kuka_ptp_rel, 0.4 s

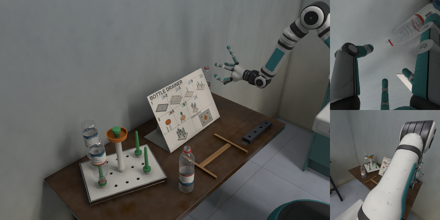R joints -3 42 117 0 -69 -90, 756 38 250, 100 5 0, -5 100 0, 96, tips 0 -56 147, 111 -36 131, 33 46 146, -33 45 147, -113 -36 129. Torso joints 764. Base. Camera -116 1392 997, 59 -60 -54, -72 -69 -2

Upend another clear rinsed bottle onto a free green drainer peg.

PTP_REL {A1 0.00, A2 0.20, A3 -0.10, A4 0.00, A5 -0.09, A6 0.00}
GRIP(96.6)
SET_torso({t1 -35.0})
